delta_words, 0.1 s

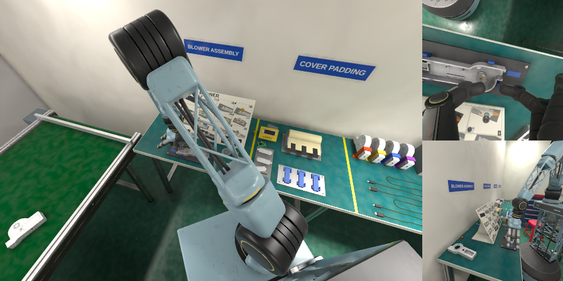R -173 845 633, 0 99 11, -99 -1 14, 26, tips 0 -26 160, 30 124 157, 0 23 160, -30 123 159. Camera 1715, 0 78 62, 100 0 0

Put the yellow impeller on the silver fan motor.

R up 15 near 1 close 1t500500499i500500500m500500500r500502498
